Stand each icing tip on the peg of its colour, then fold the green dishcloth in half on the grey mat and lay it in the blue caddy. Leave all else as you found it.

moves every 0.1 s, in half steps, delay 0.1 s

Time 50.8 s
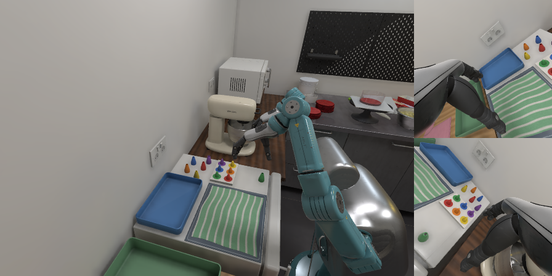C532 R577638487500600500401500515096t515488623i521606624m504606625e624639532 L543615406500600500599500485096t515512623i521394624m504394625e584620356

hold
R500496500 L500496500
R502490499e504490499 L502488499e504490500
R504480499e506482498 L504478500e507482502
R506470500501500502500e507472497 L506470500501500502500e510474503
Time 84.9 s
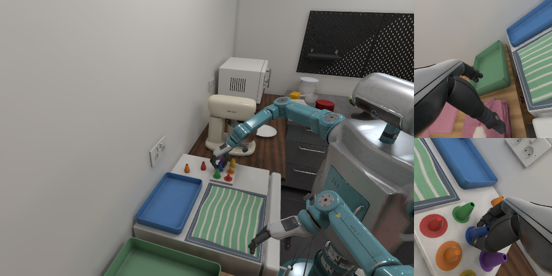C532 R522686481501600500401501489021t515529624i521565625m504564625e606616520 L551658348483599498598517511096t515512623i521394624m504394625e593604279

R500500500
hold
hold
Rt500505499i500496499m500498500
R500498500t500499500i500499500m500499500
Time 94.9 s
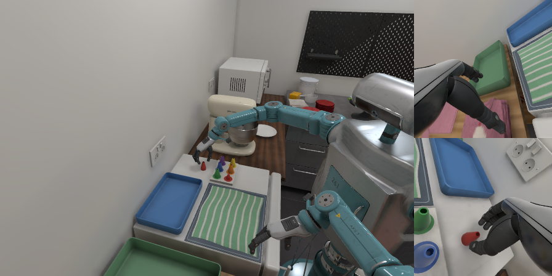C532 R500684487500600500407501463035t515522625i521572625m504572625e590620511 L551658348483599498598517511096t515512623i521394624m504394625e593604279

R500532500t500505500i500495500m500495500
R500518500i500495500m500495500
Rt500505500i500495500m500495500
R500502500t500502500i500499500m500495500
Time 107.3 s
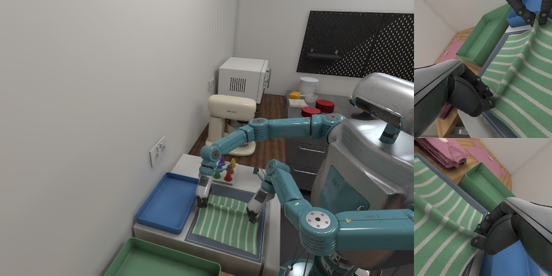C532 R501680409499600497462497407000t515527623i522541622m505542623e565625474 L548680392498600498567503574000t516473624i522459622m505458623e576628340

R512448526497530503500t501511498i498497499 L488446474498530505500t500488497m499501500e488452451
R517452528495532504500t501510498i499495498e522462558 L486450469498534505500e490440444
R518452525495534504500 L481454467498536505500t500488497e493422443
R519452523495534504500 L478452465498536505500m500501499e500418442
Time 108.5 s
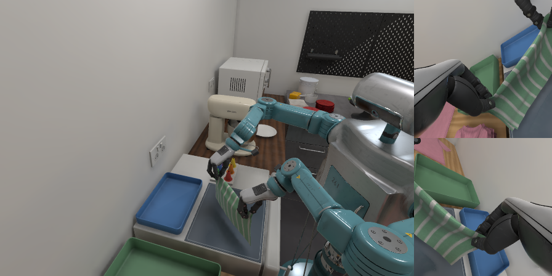C532 R513649418485599494413484454000t515528624i520542623m504543623e575608498 L534649372484599500598516511000t516473624i519459622m504458623e578598305

R526460488495534504500 L462458467498534507500
R524464485497530503500 L463462471498532507500
R520472486497526503500 L469470475498526505500
R511482489499516503500 L481482484499516503500
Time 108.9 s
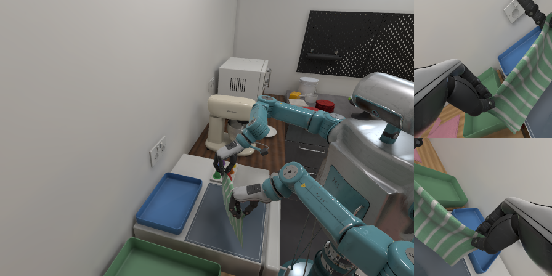C532 R518641416480598495405479478000t515528624i520542623m504543623e573604494 L525640365480598502597520485000t516473624i519459622m504458623e585595292

L493494494
hold
Li501503499
hold
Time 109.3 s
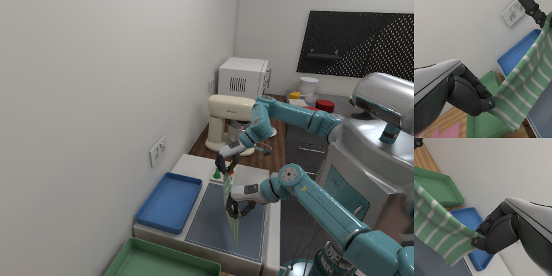C532 R519640415479598495404479481000t515528624i520542623m504543623e572604493 L524639365480598503596520482000t516473624i519459622m504458623e586595290

hold
hold
L501502502
hold
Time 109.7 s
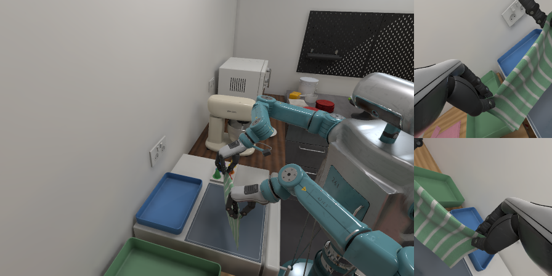C532 R519640415479598495404479481000t515528624i520542623m504543623e572604493 L524640365480598503596520482000t516473624i521458622m504457623e586595291

hold
hold
hold
hold
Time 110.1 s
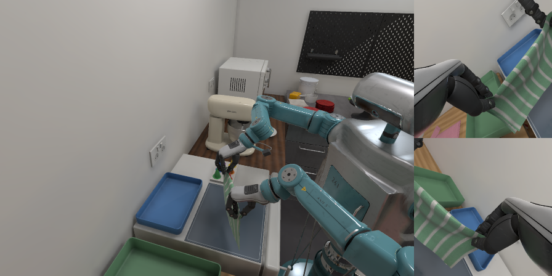C532 R519640415479598495404479481000t515528624i520542623m504543623e572604493 L525640365480598503596520482000t516473624i521458622m504457623e586595291

hold
hold
hold
B500500499
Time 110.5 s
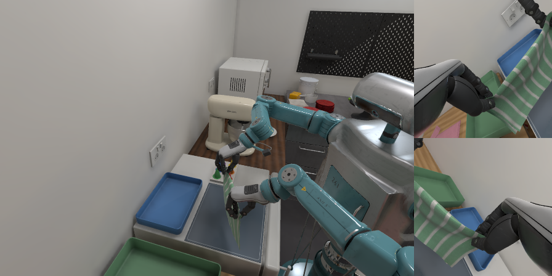C532 R519640415479598495404479481000t515528624i520542623m504543623e572604493 L525640365480598503596520482000t516473624i521458622m504457623e586595291

B501503491
B505509477
B508516461
B511521448
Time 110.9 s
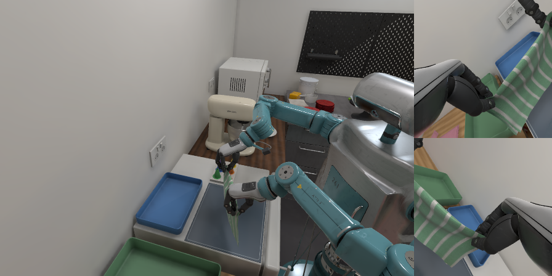C532 R519640421479598497403479487000t515528624i520542623m504543623e578604495 L522640370480598504595520476000t516473624i521458622m504457623e578595292

B514524438
B515526433
B515526432
B514525435
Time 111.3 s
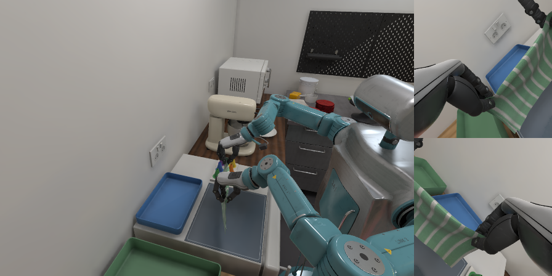C532 R521640434479598500402479504000t515528624i520542623m504543623e589604497 L515640383481598507590520460000t516473624i521458622m504457623e561595296

Rm500499500 B513522442
B510518454
B507512468
B503506485
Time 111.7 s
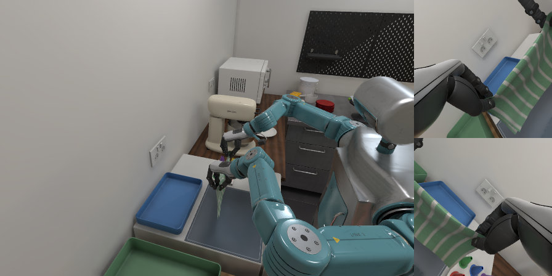C532 R525640446479598504404479520000t515528624i520542623m504543624e606604497 L511640398483598510582520446000t516473624i521458622m504457623e538595306

hold
hold
hold
hold
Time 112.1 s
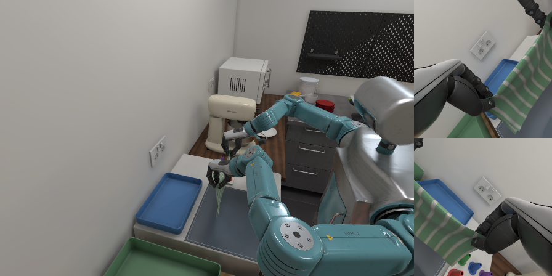C532 R526640447479598504404479521000t515528624i520542623m504543624e606604497 L511640398483598511581520445000t516473624i521458622m504457623e537595306

hold
hold
hold
hold
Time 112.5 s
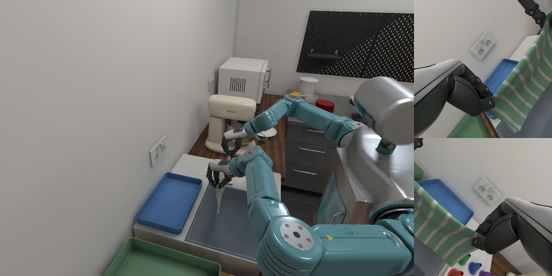C532 R526640447479598504404479521000t515528624i520542623m504543624e606604497 L511640398483598511581520445000t516473624i521458622m504457623e537595306

hold
hold
R497502499 L497502499
R482514496 L482514496
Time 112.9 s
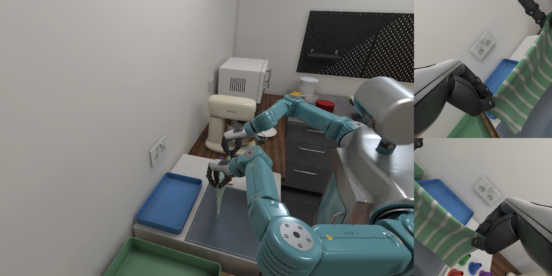C532 R525640447479598504404479521000t515528624i520542623m504543624e606604497 L511640398483598511581520445000t516473624i521458622m504457623e537595306

R464528494 L463528493
R443544490 L440544488
R433554487 L432554485
R451568482499500498500 L452568480499500498500
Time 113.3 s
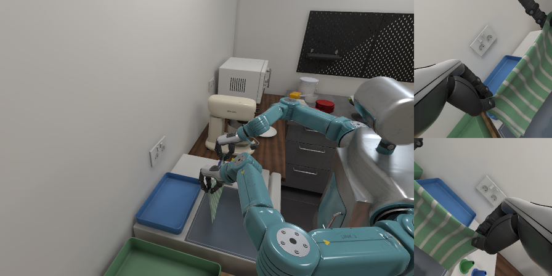C532 R515648445480598504404479521000t515528624i520542623m504543624e599608492 L500648396483598510581520445000t516473624i521458622m504457623e537601304

R483576477e478534481 L482576475e502536482
R527574475e499532496 L524574474e503534475
R559566476500500500500 L558566474500500500500e506534470
R577562477499500498500 L576562476e507534472
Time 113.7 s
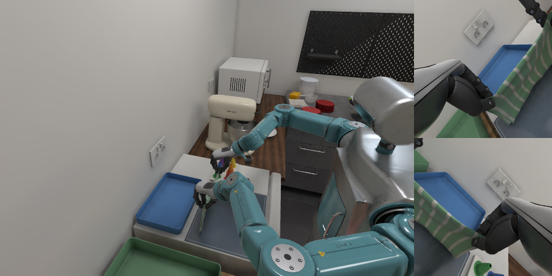C532 R518663440481598504404480521000t515528624i520542623m504543624e597615490 L503663391484598510581519445000t516473624i521458622m504457623e537608300

R579562477 L578562475499500498500
R576560476499500498500 L576564476
R576562476501500497500 L576562476
R576560476 L574560476499500498500
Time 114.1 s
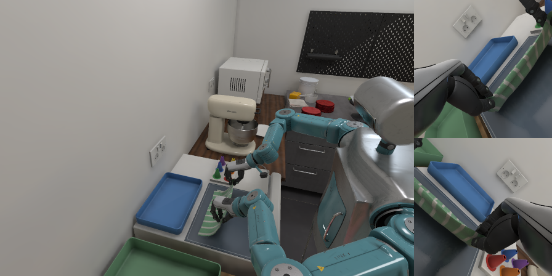C532 R534676435482598504404481521000t515528624i520542623m504543624e602623492 L519676386485598510582519445000t516472624i521458623m504457623e539617296

R573558477499500498500e513534500 L573556477e510538492
R563550481 L565550480e507532495
R554544484499500498500 L556544483
R544534486 L542536486
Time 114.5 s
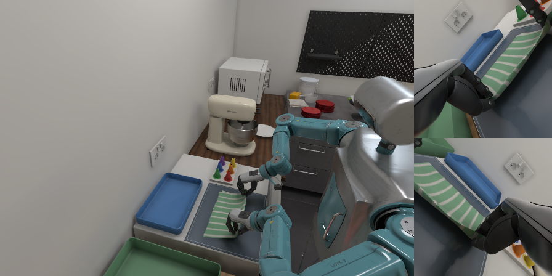C532 R548687431482598504404482521000t515528624i520542623m504543624e605630492 L533687382485598510582518445000t516472624i521458623m504457623e541625295

R532524488 L531526491499502498500
R517514494 L517514494
hold
hold
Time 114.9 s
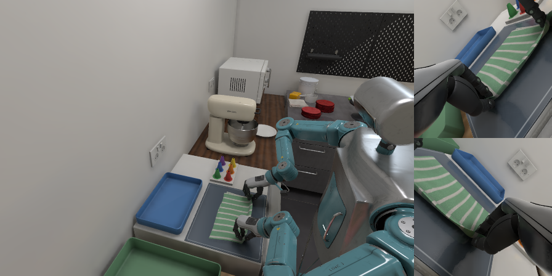C532 R552690429483598504404482521000t515527624i520542623m504543624e606633492 L537690380486599510581517444000t516472624i521458623m504457623e542628294

R500500500 L500500500
hold
R502500499t501507498i501499500m500502500 L502500499t500491498i499500500m500497501
R504500500t501500499i502513503m500515502 L504498499t500499499i501486504m499485503
R506498500t501493500i501528503m500526502 L506498498t499507500i502471504m499474502
R507498497t500488501i501531502m500528501 L507498497t499512501i501469502m500473501
